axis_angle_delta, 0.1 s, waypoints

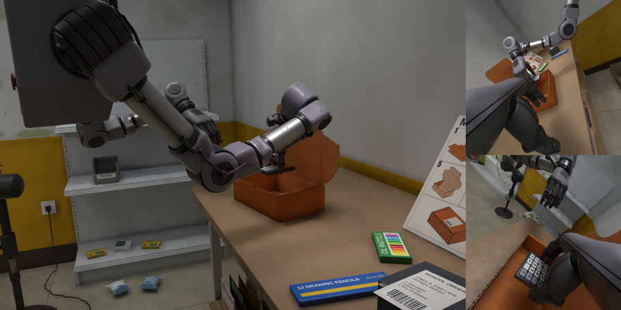R 525 -4 120, 0 0 -100, 0 100 0, 54, tips 15 12 124, 23 80 126, 5 80 125, -14 80 122, -34 75 109. L 412 256 152, 6 -17 -98, -30 94 -18, 73, tips 15 -3 125, 24 -90 126, 5 -91 126, -15 -91 122, -37 -89 109. Base. Camera -65 -916 387, 44 87 -21, 89 -46 -5

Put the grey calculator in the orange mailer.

right position: 0.1 0.0 -1.4; rotation: -0.24 0.02 -0.97 1.1; gripper: 3.9; thumb: 0.2 2.4 -0.4; index: -0.1 -1.3 -0.1; middle: 0.0 -0.8 -0.1; ring: 0.0 -0.2 0.0; little: 0.0 0.0 0.0
left position: -0.1 0.0 0.0; gripper: 7.3; thumb: 0.0 -0.1 0.0; index: 0.0 0.1 0.0; middle: 0.0 0.1 0.0; ring: 0.0 0.0 0.0; little: 0.0 -0.2 0.0
base: 0.0 0.0 0.0
